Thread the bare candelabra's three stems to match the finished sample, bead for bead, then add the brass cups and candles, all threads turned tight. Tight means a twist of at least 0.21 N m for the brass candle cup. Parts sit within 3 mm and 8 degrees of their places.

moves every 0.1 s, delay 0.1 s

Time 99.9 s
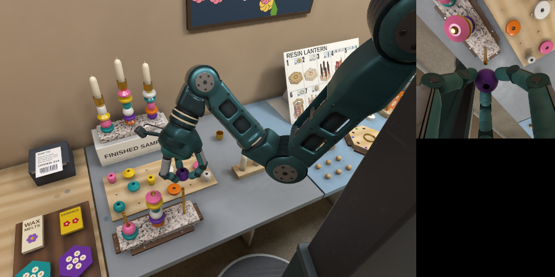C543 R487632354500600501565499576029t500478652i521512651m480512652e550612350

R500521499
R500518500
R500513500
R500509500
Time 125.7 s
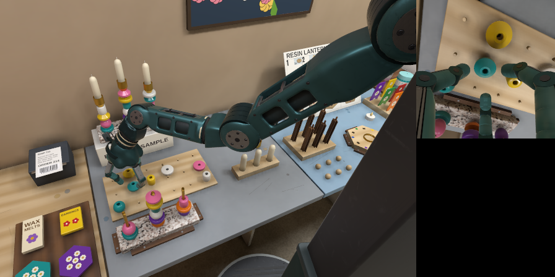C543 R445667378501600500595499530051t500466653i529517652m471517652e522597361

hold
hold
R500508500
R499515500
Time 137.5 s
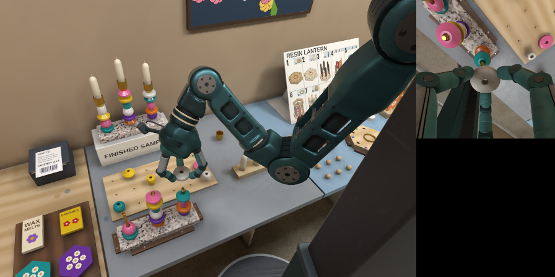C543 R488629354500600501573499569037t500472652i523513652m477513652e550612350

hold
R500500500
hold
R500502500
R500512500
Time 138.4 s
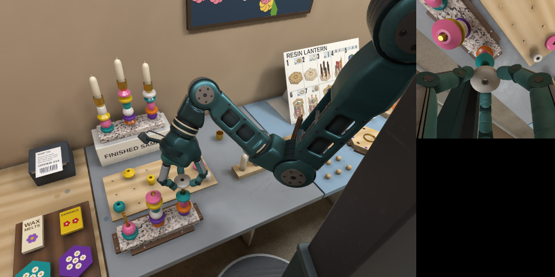C543 R488639354501600500573499569037t500472652i523513652m477513652e555614349

R500512500
R500508500
R500508500
R501510500i488492495
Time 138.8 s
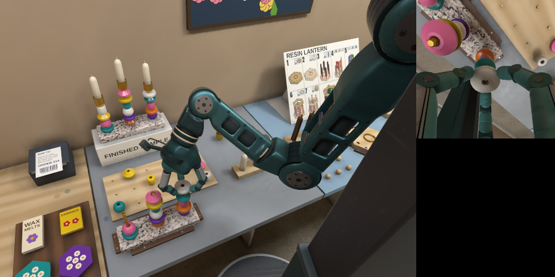C543 R488644354501600500573499569037t500472652i523513652m477513652e557614348

R501511500
R500508500
R500505500
hold
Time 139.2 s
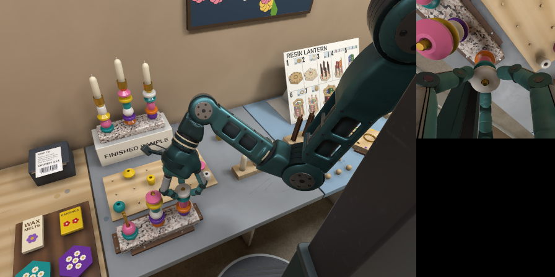C543 R488647354501600500573499569037t500472652i523513652m477513652e558614348

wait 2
R500499500t500505499i494496498m506496498
Rt500501500i499500500m501500500
R500498500t500499500i501500500m499500500
R500497500t500498500i501501500m499501500
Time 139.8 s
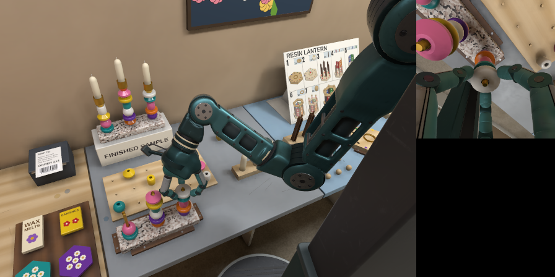C543 R488647354501600500573499569040t500471652i524514652m476514652e558614348

R499490500t500498500i502501500m498501500
R497484502t500497500i502501500m498501500
R487481509500503500500t500497500i504502500m496502500
R475483518500507500500
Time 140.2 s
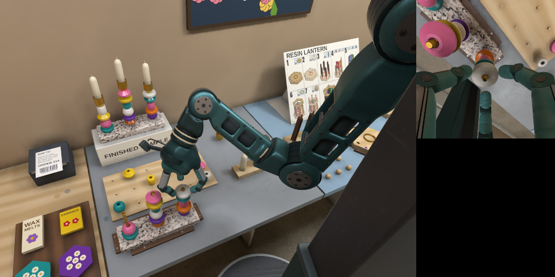C543 R486642356500600500574499568046t500468652i527515652m473515652e554614349

R465493525500510500500t500498500
R460504528500511500500i502501500
R458511529500511500500m499501500
R459513530501511500500
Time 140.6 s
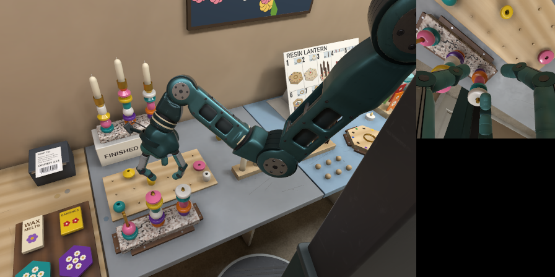C543 R468642369502600500584499554051t500466652i529517652m471517652e541609355

R460513529501511501500
R459513529501512501500
R459514529500512501500
R459513529500511501500
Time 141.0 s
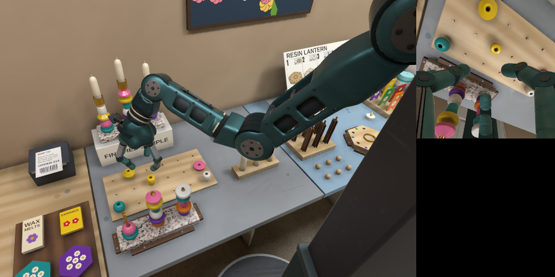C543 R451648382502600499592498539052t500466652i530517652m470517652e528601362

R463512526501510501500
R468510523501509501500
R477508517501506502500
R485505511501504502500
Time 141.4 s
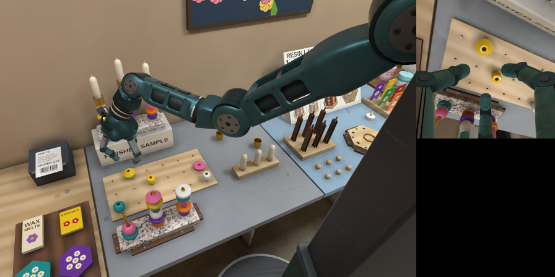C543 R440651390502600500596499529052t500466652i530517652m470517652e516590368

R493503505
hold
hold
R500500500500500500500
hold
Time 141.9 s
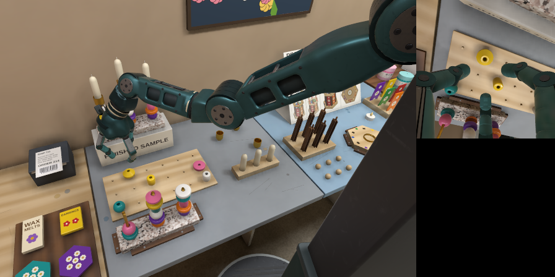C543 R438652392501600500596499528052t500466652i530517652m470517652e515588369

R500500500
hold
R501505500e501505500
R500513500e500513500
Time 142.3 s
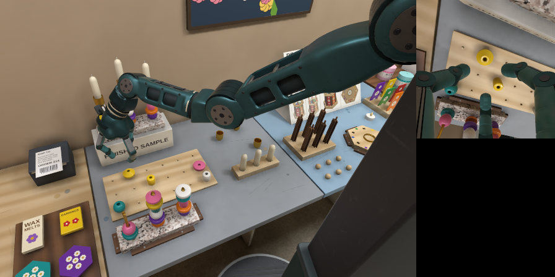C543 R438653392501600500596499528052t500466652i530517652m470517652e515588369

R500522500e500521500
R500525500e500523500
R500526500e500522500
R500523500e500522500
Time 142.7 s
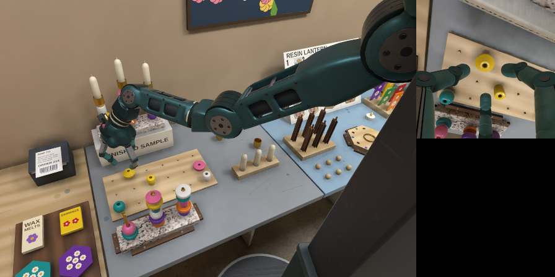C543 R438663392501600500596499528052t500466652i530517652m470517652e515597369

R500516500e501522500
hold
hold
hold
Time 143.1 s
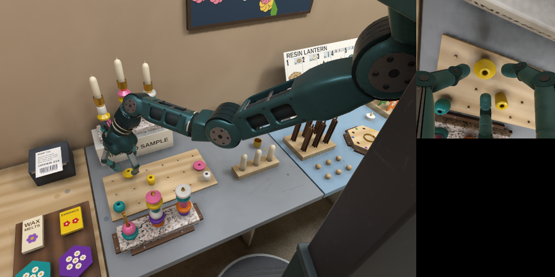C543 R438667392501600500596499528052t500466652i530517652m470517652e515603369

hold
hold
R499507500
R499514500
R499517499
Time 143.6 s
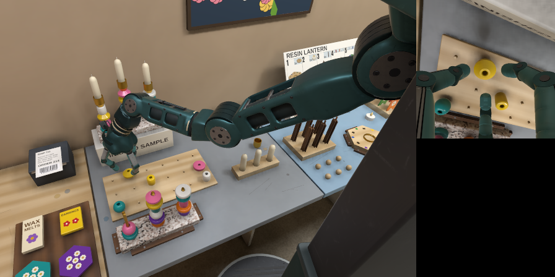C543 R438669392501600500596499528052t500466652i530517652m470517652e514602370

R499516500
R500512500
R501507500
R500503500
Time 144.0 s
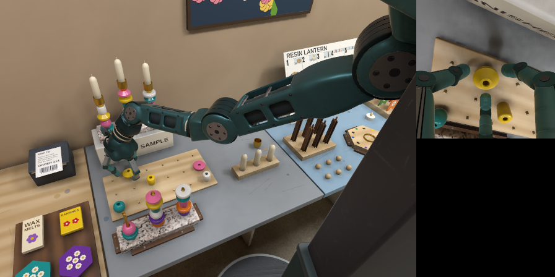C543 R438675392501600500596499528052t500466652i530517652m470517652e513600370

hold
hold
hold
Rt500504500i496498500m504498500
hold
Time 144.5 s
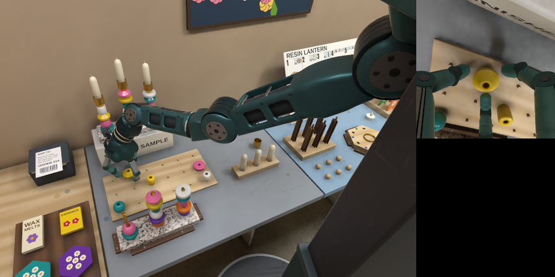C543 R438676392501600500596499528052t500466652i530517652m470517652e512600370

Rt500504500i496498500m504498500
Rt500504500i496498500m504498500
Rt500504500i496498500m504498500
Rt500499500i499500500m501500500
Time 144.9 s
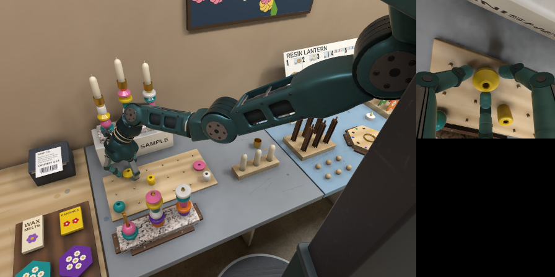C543 R438676392501600500596499528041t500472652i525514652m475514652e512600370

Rt500506498i491495497m509495497
Rt500513495i483490492m517490492
Rt500520492i476486487m524486487
Rt500517493i478487488
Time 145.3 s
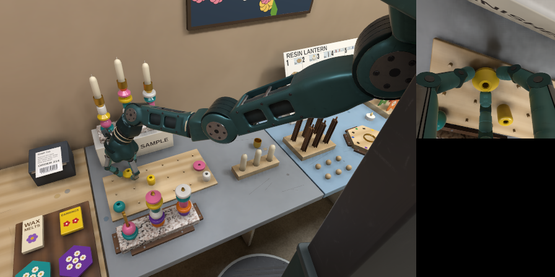C543 R438676392501600500596499528034t500475651i522513652m478513652e512600370

Rt500515493i480488489m520488489
Rt500513495i482490491m518489491
Rt500512495i483490492m517490492
Ri484491492m516491492
Rt500511496m516491493
R500497500i485492493m515492493
R500491500e500492500
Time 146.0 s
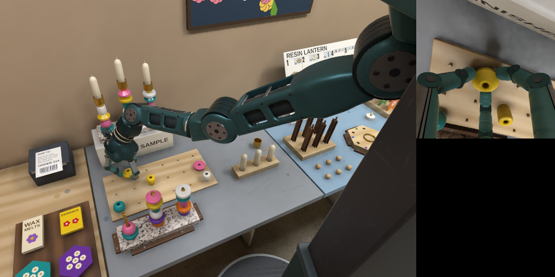C543 R438675392501600500596499528033t500475651i522512652m478512652e513600370

R500483500e500483500
R500476500t500510496i486492494e501479500
R501475500m514492494e502481499
R501476500e502481499
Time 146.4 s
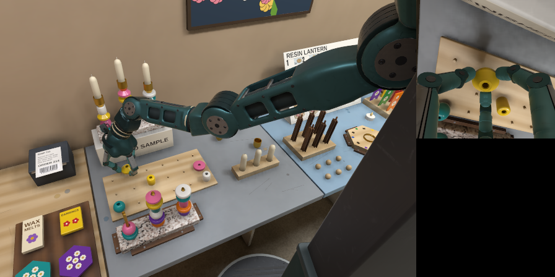C543 R438668392501600500596499528033t500475652i522512652m478512652e513593370

R501480500m514493494e500479500
R501487500i487493494e498477501
R500495500t500509496i487493494m513493494
hold
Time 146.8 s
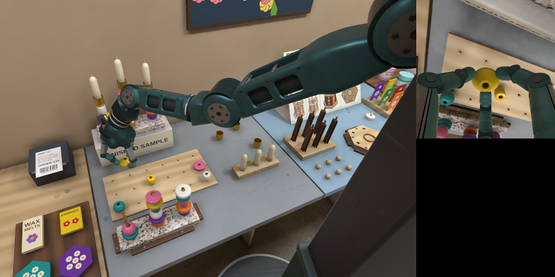C543 R438660392501600500596499528034t500475652i522513652m478513652e512584370

hold
Rt500510496i486492493m515492493
Rt500511496i485492493m516492493
R500496499i484491493
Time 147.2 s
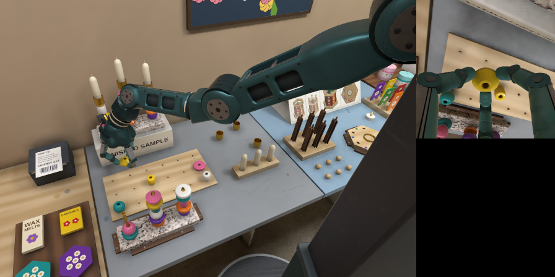C543 R438661392501600500596499528033t500475651i522512652m478513652e512585370

R501487497i484492493
R503479490500498500500m516492493
R508478475500494500500
R512479461500491500500
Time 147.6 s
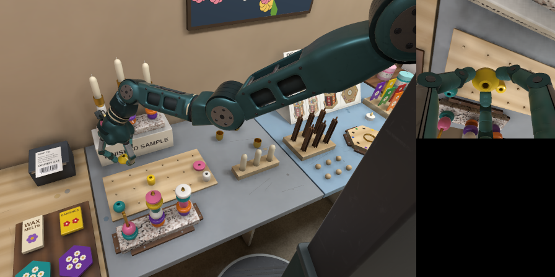C543 R439653387500600500595500531033t500475651i522512652m478513652e516590367

R514479452500489499500
R514478449500488499500i485492493m515492493
R515479448500487499500
R515479448500487500500
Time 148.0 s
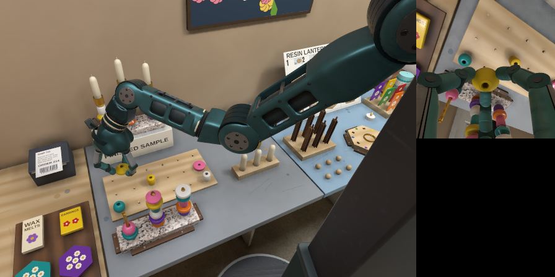C543 R444644366500600501588499547033t500475651i522512652m478513652e522598357

R515479448499487500500
R514480450499488499500
R513482455499489499500
R510484462500491499500
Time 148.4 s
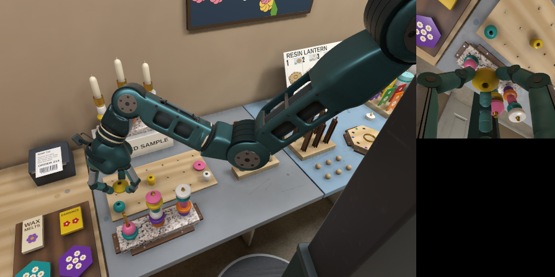C543 R450635343500600501578500563033t500475651i522512652m478513652e525601349

R507489473500494499500
R504493484499496499500
R502497494
hold
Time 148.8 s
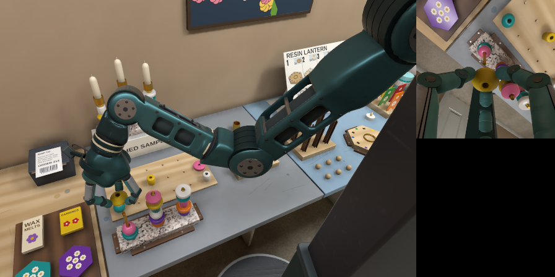C543 R452633337501600501575499567033t500475651i522512652m478513652e525601346

hold
R500510500
R500520499
R500524499i485493493m515493493
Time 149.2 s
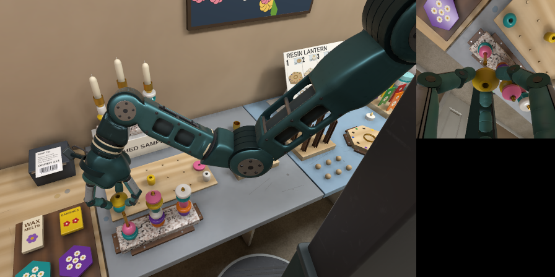C543 R451637337501600500575499567033t500475651i522512652m478513652e526602346

R500521500
R500515500
R500510500
R500508500
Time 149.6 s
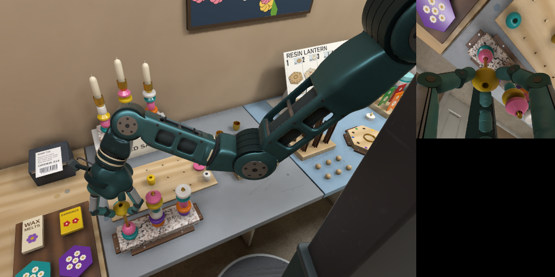C543 R451644337501600500575499567033t500475651i522512652m478513652e528603345

R500509500i485493493m515493493
R500512500i485493493m515493493
R501516500i485493493m515493493
R501521500i485493493m515493493
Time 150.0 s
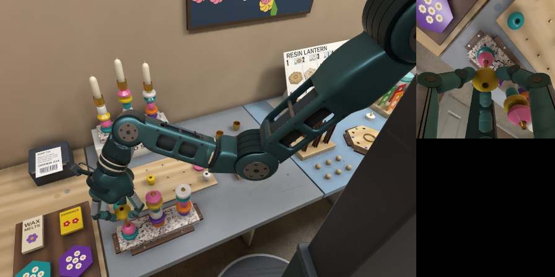C543 R451650337501600500575499567033t500475651i522512652m478513652e529604345

R500525500i485493493m515493493
R500524500i485493493m515493493
R500519500i485493493m515493493
R500512500i485493493m515493493
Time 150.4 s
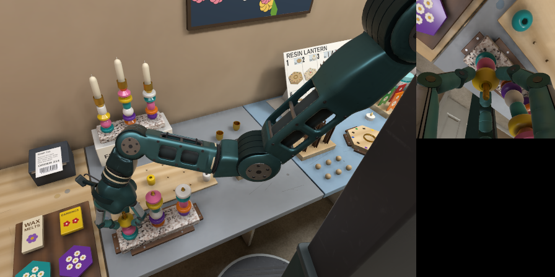C543 R451659337501600500575499567033t500475651i522512652m478513652e530604345

R500507500500500501500i485493493m515493493
Ri485493493m515493493
Ri485493493m515493493
Ri485493493m515493493
